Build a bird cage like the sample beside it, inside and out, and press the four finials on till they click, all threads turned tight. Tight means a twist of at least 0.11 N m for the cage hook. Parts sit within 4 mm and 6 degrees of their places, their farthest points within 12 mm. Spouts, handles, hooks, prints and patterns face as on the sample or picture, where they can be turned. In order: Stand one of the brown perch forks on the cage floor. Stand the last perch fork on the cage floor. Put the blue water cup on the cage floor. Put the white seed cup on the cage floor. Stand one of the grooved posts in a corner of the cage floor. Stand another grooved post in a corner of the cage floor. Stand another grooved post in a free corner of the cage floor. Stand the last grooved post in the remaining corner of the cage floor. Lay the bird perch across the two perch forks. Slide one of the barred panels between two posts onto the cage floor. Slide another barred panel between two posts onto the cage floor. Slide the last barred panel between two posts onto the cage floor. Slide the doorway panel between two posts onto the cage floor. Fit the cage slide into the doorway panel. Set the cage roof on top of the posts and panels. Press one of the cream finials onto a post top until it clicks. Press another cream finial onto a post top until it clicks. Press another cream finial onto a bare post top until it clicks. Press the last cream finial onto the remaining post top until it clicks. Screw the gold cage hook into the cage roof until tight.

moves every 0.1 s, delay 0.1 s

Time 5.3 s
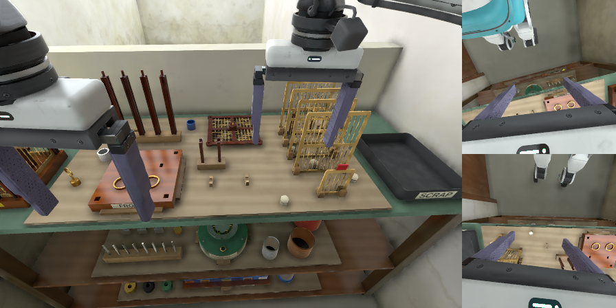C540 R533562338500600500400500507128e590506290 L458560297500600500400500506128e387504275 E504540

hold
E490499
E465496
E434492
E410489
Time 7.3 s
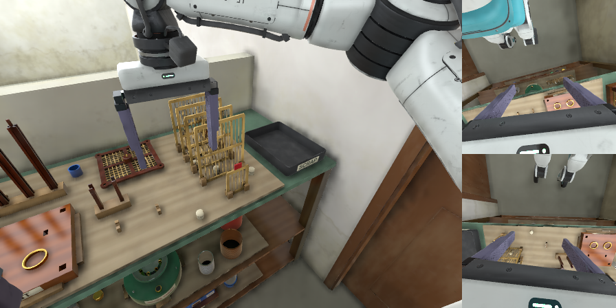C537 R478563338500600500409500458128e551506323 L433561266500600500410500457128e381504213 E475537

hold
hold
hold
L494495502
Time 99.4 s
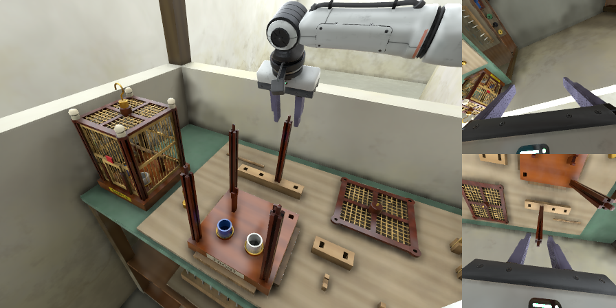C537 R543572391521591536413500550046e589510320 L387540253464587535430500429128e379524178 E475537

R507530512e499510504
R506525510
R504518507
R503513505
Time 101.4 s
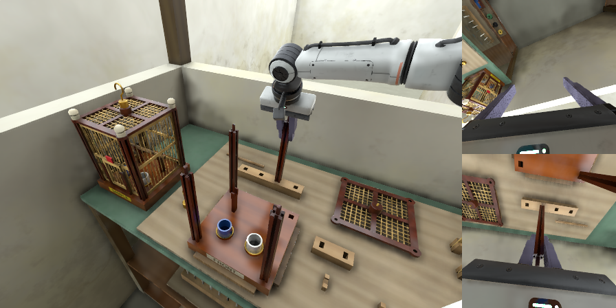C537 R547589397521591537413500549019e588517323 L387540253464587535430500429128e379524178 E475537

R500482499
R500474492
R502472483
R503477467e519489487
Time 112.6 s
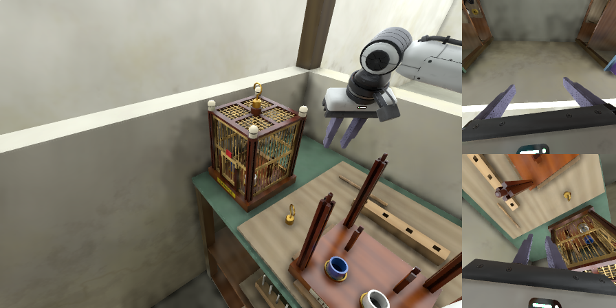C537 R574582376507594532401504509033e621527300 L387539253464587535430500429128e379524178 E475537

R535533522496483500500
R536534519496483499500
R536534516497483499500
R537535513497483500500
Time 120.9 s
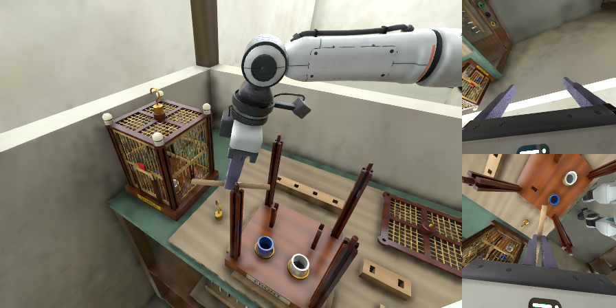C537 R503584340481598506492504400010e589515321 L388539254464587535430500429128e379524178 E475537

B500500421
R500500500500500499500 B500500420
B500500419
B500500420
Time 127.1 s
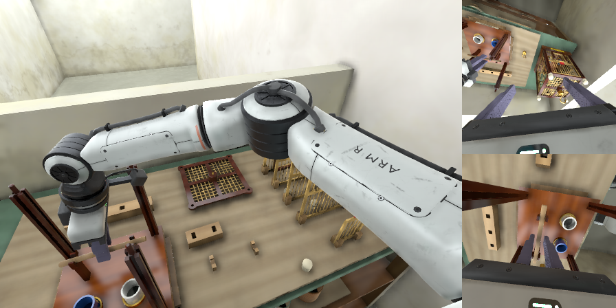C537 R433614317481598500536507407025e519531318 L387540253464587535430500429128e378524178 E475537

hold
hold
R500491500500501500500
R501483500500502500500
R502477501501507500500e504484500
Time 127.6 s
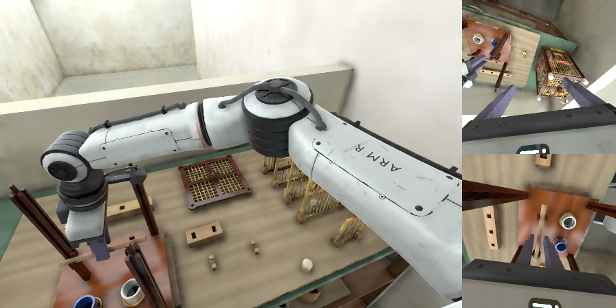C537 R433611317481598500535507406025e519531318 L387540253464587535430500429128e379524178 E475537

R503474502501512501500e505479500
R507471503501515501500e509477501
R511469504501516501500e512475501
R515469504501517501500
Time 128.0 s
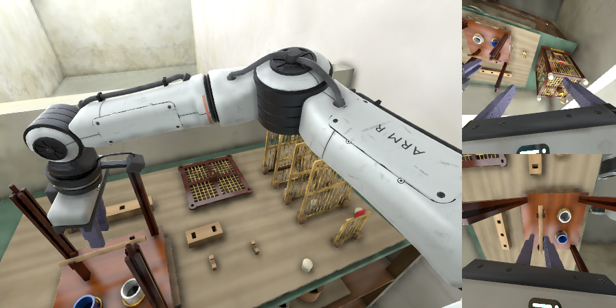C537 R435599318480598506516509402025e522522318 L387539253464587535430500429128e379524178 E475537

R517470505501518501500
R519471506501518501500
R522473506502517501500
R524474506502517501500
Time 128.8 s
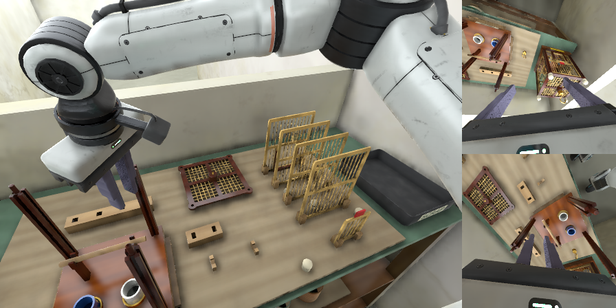C537 R454575323484597521462513408025e538502318 L387539253464587535430500429128e379524178 E475537

R528480508501517500500
R529481509501518500500e521485495
R530482509501518501500e523485494
R531484509502517501500e523488495
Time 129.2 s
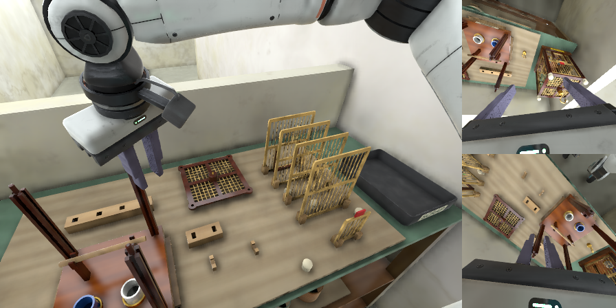C537 R467566327489596526439514422025e548495317 L387539253464587535430500429128e379524178 E475537

R532486510502517501500e522490495
R532488511501518501500e522491495
R533489511501518500500
R534491511501517500500
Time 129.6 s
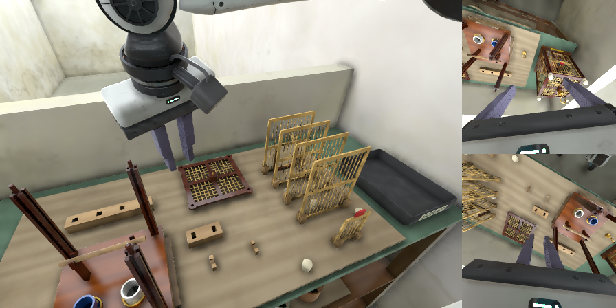C537 R482560332494595531420514442025e559490315 L387539253464587535430500429128e379524178 E475537

R534493511501517501516
R534494512502517501500
R534496512502518500500e521497494
R534498512501518500500e520498494
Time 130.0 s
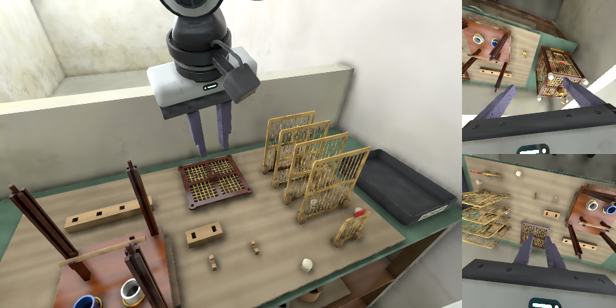C537 R495557336500594533408513463031e570489313 L387539253464587535430500429128e378524178 E475537

R534500512501517501500e521501495
R534501513502517501500
R535501512502518501500
R534503512501518501500
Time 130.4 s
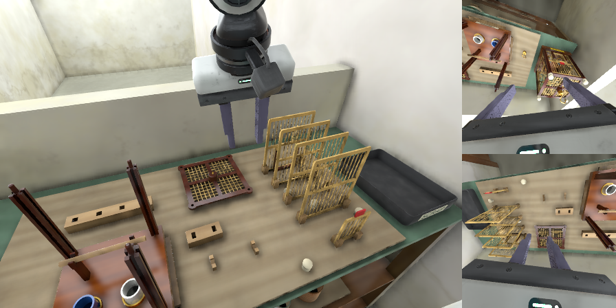C537 R512556342509593534401512493041e580489311 L387539253464587535430500429128e378524178 E475537

R534503513501517500500
R534504512502517500500e517504495
R534505511502518501500e517504495
R533505511502518501500e517507497
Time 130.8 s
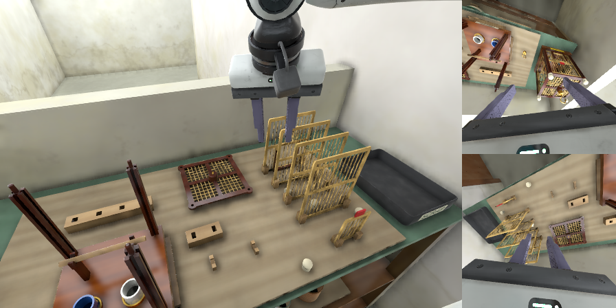C537 R528558348517593533403510520041e589492309 L387539253464587535430500429128e379524178 E475537

R533506512502517501500e516508497
R533507512502517501500e516509497
R533508511501518501500e515510497
R533509511501518501500e515513499
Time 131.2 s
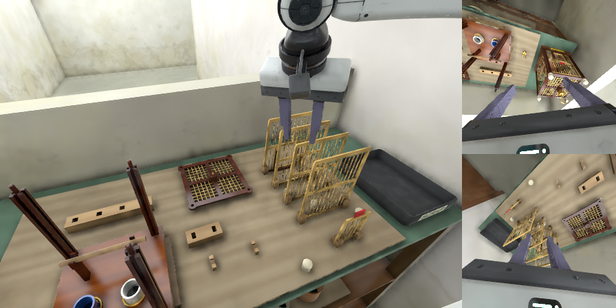C537 R543561353523593530412507546041e597496308 L387539253464587535430500429128e378524178 E475537

R533510511502517500500e516519501
R532511511502517500500
R532512511502518501500
R532512510502518501500
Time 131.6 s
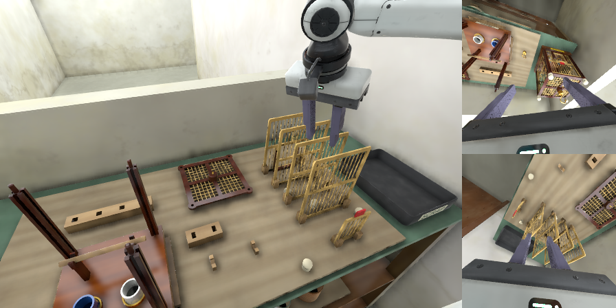C537 R557565358529593524427505568041e604503307 L387539253464587535430500429128e378524178 E475537

R531512510501517501500
R531512510501517501500
R530512510502517500500e510517500
R526511509502515500500e508515500
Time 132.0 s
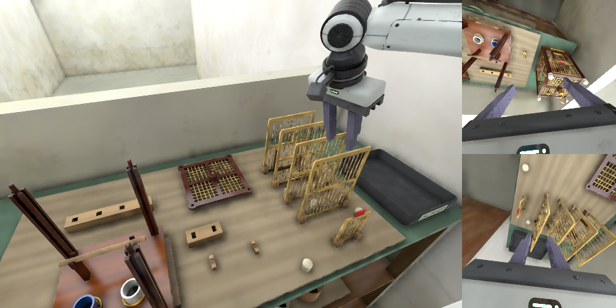C537 R571571363533593517449502586041e609509306 L387539253464587535430500429128e379524178 E475537

R521509507501512501500e506510499
R515506505501508500500e504504498
R510503503501505500500
R504501501
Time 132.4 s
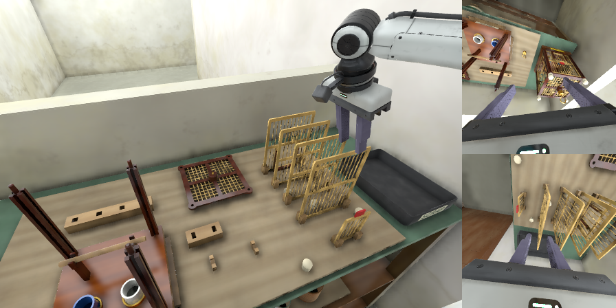C537 R580575365535593513463501593041e612514306 L387539253464587535430500429128e378524178 E475537

hold
hold
R500500501
hold
R500500500
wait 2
R499507500
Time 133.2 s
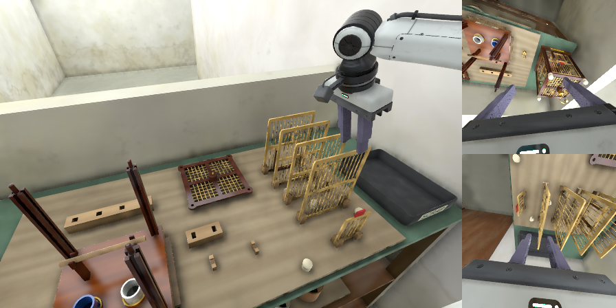C537 R581575366535593513464500593041e612514306 L387539253464587535430500429128e378524178 E475537

R499514500e503512502
R500521500e503515503
R501526500e502511502
R500523500501500500500e502509501
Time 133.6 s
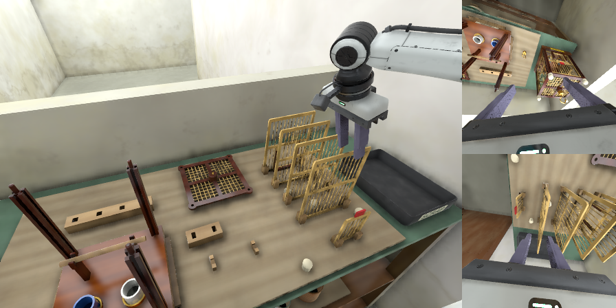C537 R580579366535593513464500593041e613518307 L387539253464587535430500429128e379524178 E475537

R499518499e502510501
R500514500
R500510500
R500505500
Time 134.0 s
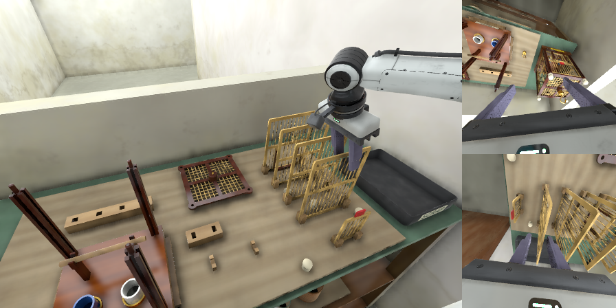C537 R580589366535593514464500593041e613522307 L387539253464587535430500429128e379524178 E475537

hold
hold
R500499500500500500460
R500499500500500500460
R500500500500500500460
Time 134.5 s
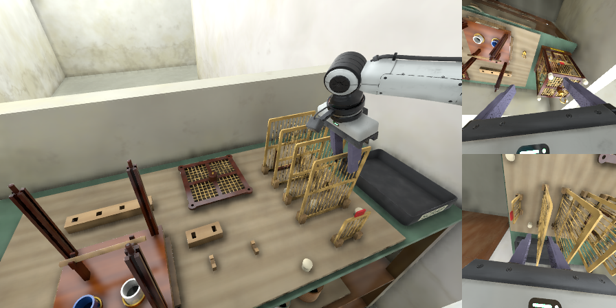C537 R580590366535593514464500593041e614522307 L387539253464587535430500429128e378524178 E475537

R500500500500500500462
hold
hold
hold
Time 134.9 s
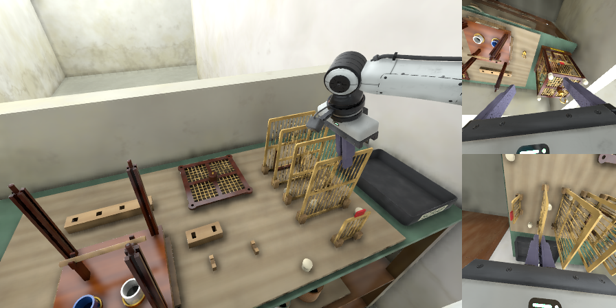C537 R580590366535593514464500593004e614522307 L387539253464587535430500429128e378524178 E475537

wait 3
R500491500
R499480500
R493471497
R486466493500498500500
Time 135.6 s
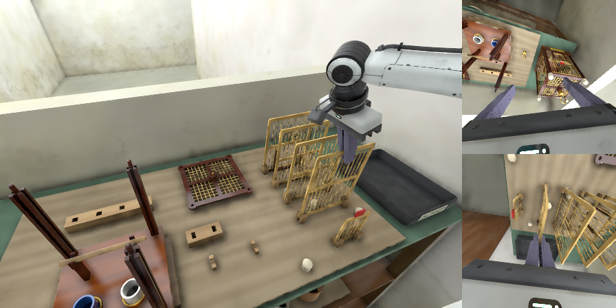C537 R580585365535593514465499593004e613521307 L387539253464587535430500429128e378524178 E475537

R474466489500492500500
R465469485500487500500e488481504
R461470483499485499500
R459470483499483500500
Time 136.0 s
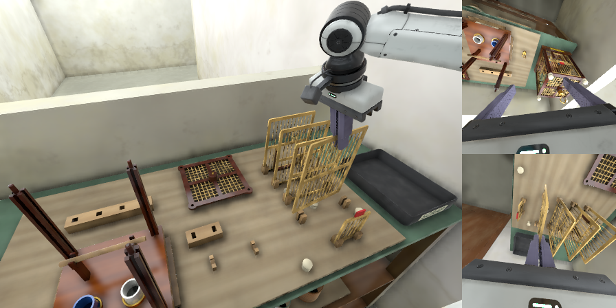C537 R567570360533593519452499587004e610515308 L387539253464587535430500429128e378524178 E475537

R458471483500482500500
R458471484500482500500
R458471484499483500500e478477503
R457472484499483500500e477472499
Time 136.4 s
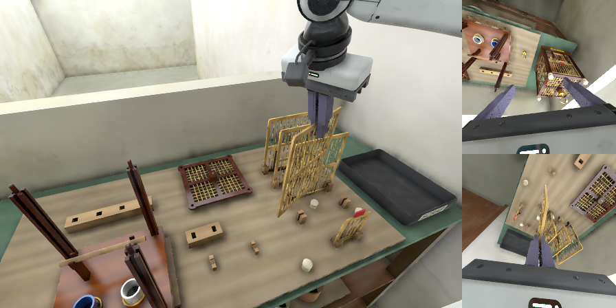C537 R551558353528592527432500573004e602507311 L387539253464587535430500429128e378524178 E475537

R456472485500483501500e476470496
R456473485500482501500e475474497
R456473485500482500500
R455474486500482500500
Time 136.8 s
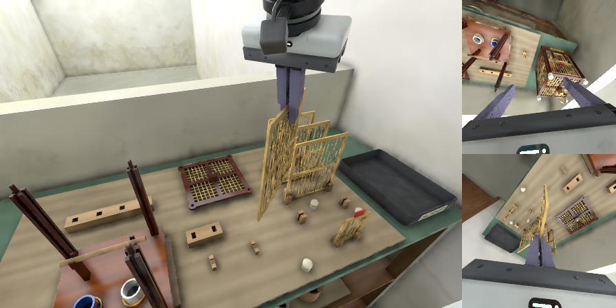C537 R529544345519593533413500549004e591494310 L387539253464587535430500429128e378524178 E475537

R454474486500483500500
R454474485500483501500e470484497
R454475485500482501500e470485495
R454476485500482500500e469487495
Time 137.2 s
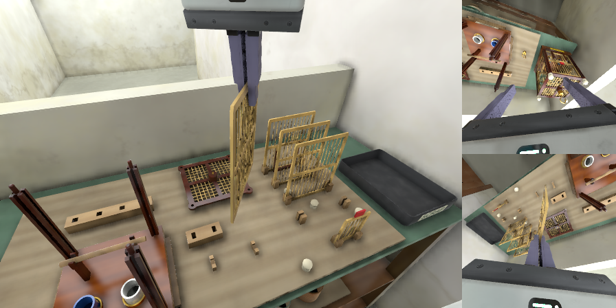C537 R511534339511593536404500527004e577487309 L387540253464587535430500429128e379524178 E475537

R454477484500482500500e467489494
R453477484500482501500e467490493
R452478484501483501500
R453479483501483500500
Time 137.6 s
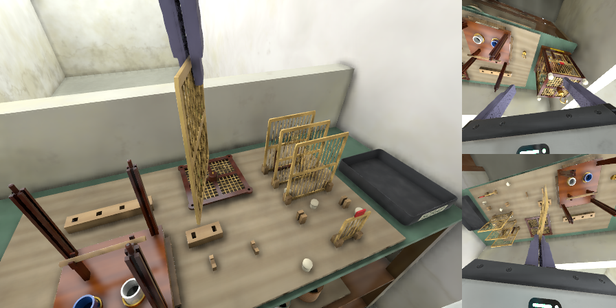C537 R487522331499593537400500496004e562481307 L387539253464587535430500429128e379524178 E475537

R454481483500483500500
R456483484500484501500
R462486487500487501500e471496487
R468488489500491501500
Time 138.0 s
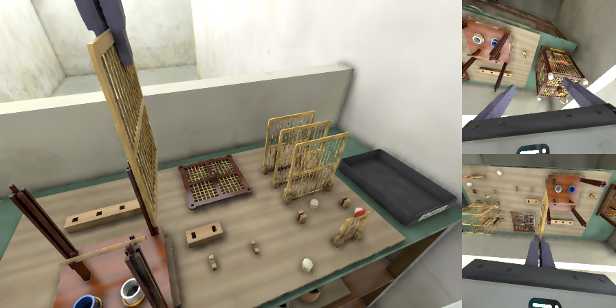C537 R467514324490593536404500472004e546479302 L387539253464587535430500429128e379524178 E475537

R476491491501495501500
R484495494501498500500
R492498497
hold
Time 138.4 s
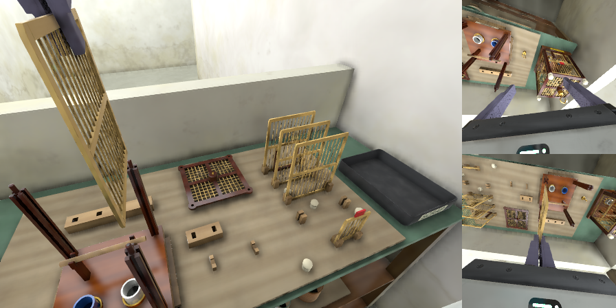C537 R458510320487593536406501465004e536478297 L387539253464587535430500429128e379524178 E475537

hold
hold
hold
hold
hold
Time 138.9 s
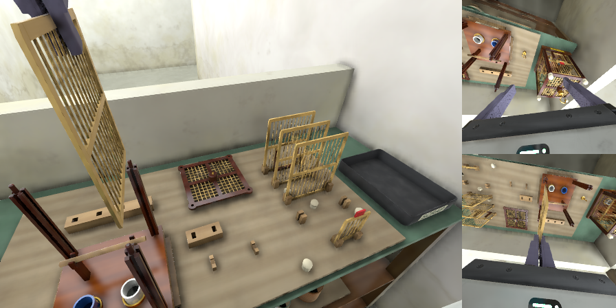C537 R458510320487593536406500465004e535478297 L387539253464587535430500429128e379524178 E475537

R501508500
R502517500500499501500
R502519499
R502517497501500501500
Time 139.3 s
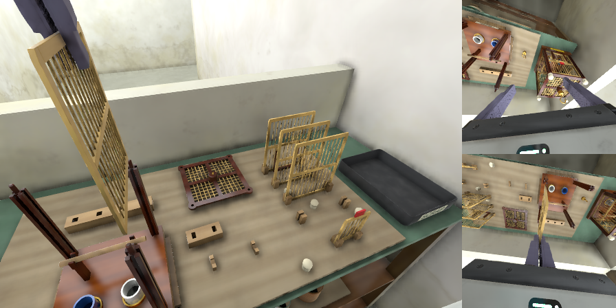C537 R458515320486592536407500465004e537479299 L387539253464587535430500429128e379524178 E475537

R501513498
R500509500
hold
R500501501
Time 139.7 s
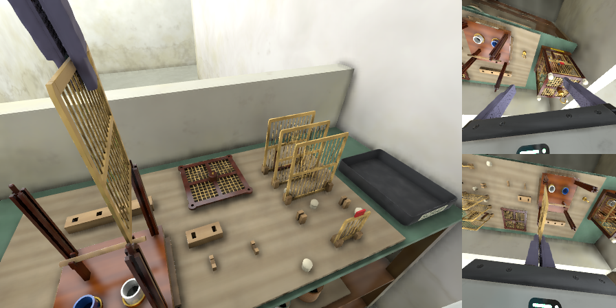C537 R458521320486592537406499465004e540481302 L387539253464587535430500429128e378524178 E475537

R500500500
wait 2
R500501499501500500500
R500502499
R500502500
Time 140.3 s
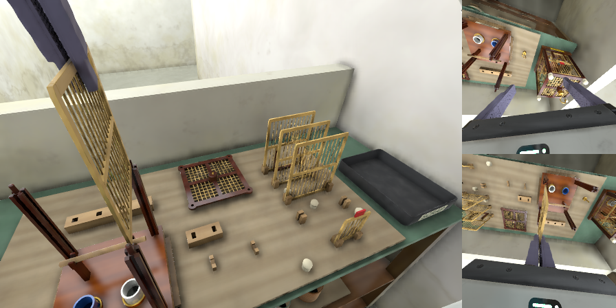C537 R458521319486592537406500465004e540481302 L387539253464587535430500429128e379524178 E475537

R500502500
R500501500500501499500
R500500499500502500500
R500500498501499500500
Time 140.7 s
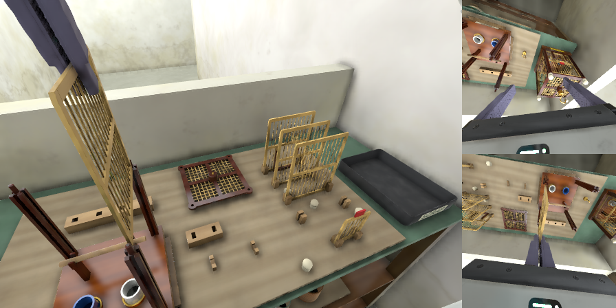C537 R458522319486592537406500465004e539481302 L387539253464587535430500429128e378524178 E475537

R500500498501495500500
R501499499500499500500e502497498
R501500499499504500500
hold
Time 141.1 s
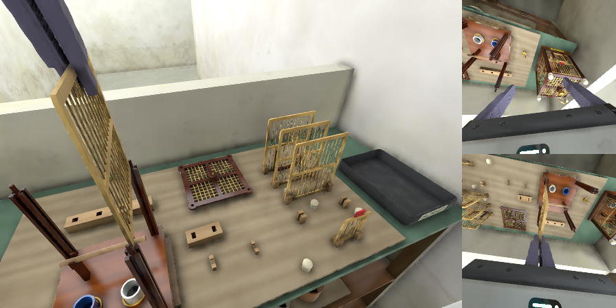C537 R459522319485591538407500464004e540481302 L387539253464587535430500429128e378524178 E475537

R500501499500499500500
hold
R501501500
R500502500
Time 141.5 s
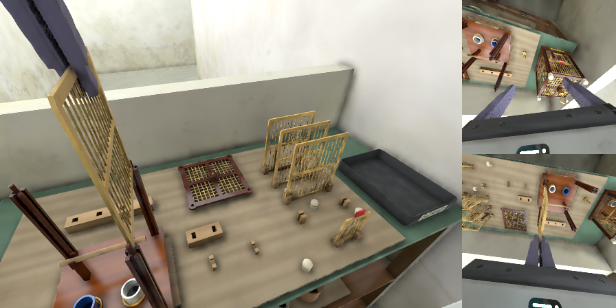C537 R459522318486592538406500465004e540480302 L387539253464587535430500429128e378524178 E475537

R499503500
R499502501499501499500
R500501502499502499500
R499501502499499500500
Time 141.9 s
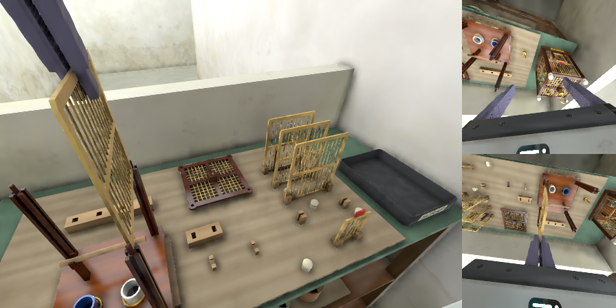C537 R459523319487592537406500465004e540481302 L387539253464587535430500429128e378524178 E475537

R499501502499495500500
R499500503500498500500
R499500503500503500500
hold
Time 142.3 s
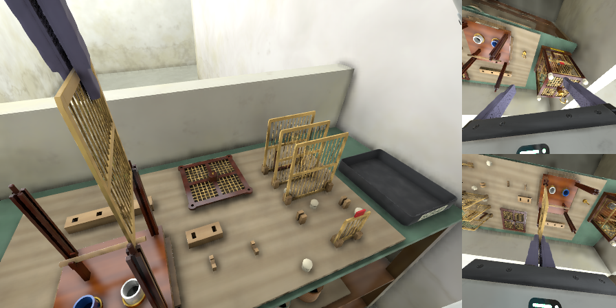C537 R458523320486592536407500463004e539482303 L387539253464587535430500429128e378524178 E475537

hold
R501500500
hold
hold
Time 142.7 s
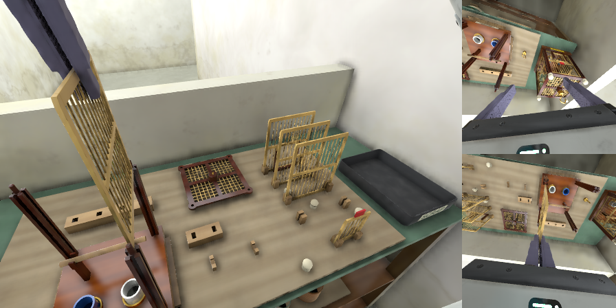C537 R458523320487592536406500465004e539482303 L387539253464587535430500429128e378524178 E475537

hold
R500501500499501499507
R500502500499502499500
R500503500500499500500
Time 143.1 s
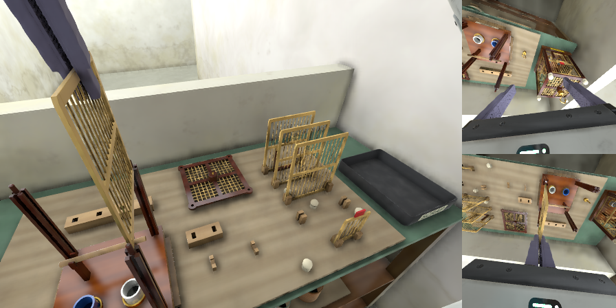C537 R458524320488593535406500466004e539482303 L387539253464587535430500429128e378524178 E475537

R500503500500496500500
R500503500500499500500
R500504500500503500500
R500506500500502500500
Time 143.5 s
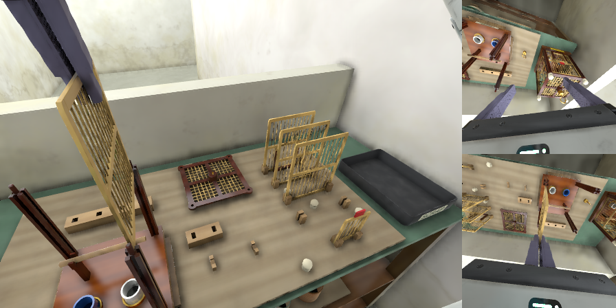C537 R458525320487593535407500464004e539482303 L387539253464587535430500429128e378524178 E475537

R500508500500499500500
R500513500
R500520500e504504505
R500529500e505506507
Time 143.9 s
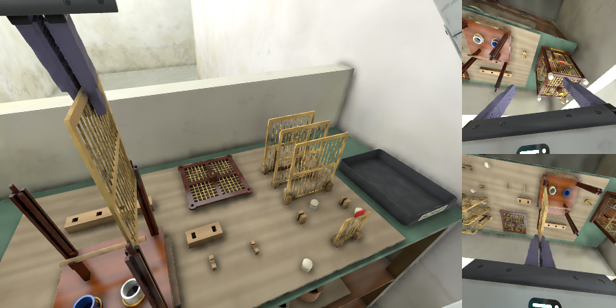C537 R458530320487593536406500465004e539483305 L387539253464587535430500429128e378524178 E475537

R500536499499500500500e504510511
R500540500e502512512
R501541500e501512511
R501541499e500512510
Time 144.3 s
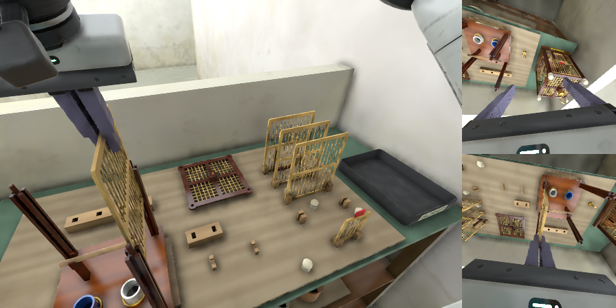C537 R458547320487593535406500465004e541487309 L387539253464587535430500429128e378524178 E475537

R500542500
R500542500
R500541499
R500536499
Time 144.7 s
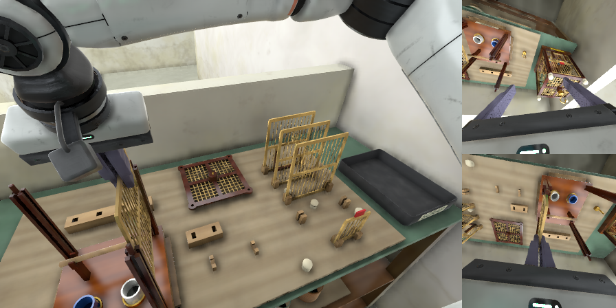C537 R458565320487593535406500465004e540493313 L387539253464587535430500429128e379524178 E475537

R500531500e495509504
R500524500
R500517500
R500514500
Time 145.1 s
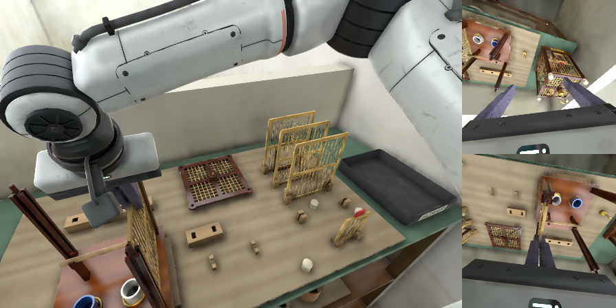C537 R458578320487593535406500465004e538498316 L387539253464587535430500429128e379524178 E475537

R501511500
R501506499
hold
hold
R500501500500500500524
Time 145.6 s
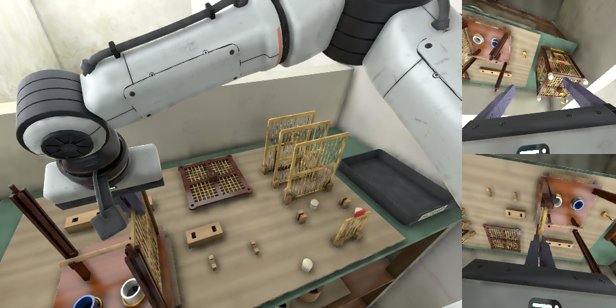C537 R458582320487593535406500465004e537500317 L387539253464587535430500429128e378524178 E475537

hold
hold
hold
hold
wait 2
